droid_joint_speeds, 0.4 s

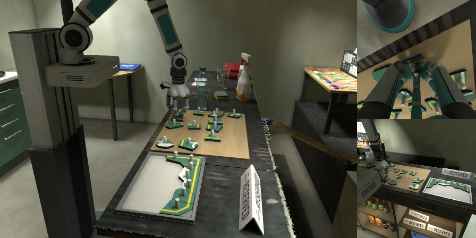R joints -16 37 122 -1 21 10, 472 115 39, 0 0 -100, 99 11 0, 13, tips 0 -13 146, 15 -5 147, 9 12 147, -9 12 147, -15 -5 147. Torso joints 911. Base. Camera 614 -1094 505, -11 92 -38, 99 12 0

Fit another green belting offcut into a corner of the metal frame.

[0.00, 0.01, -0.01, 0.00, 0.00, 0.00, 1.00, 0.000, -0.005, 0.001, -0.012, 0.002, 0.001, 0.003, 0.004, -0.001, -0.003, 0.001, 0.001, 0.009, 0.003, 0.001, 0.000, 0.000, 0.000, 0.000]
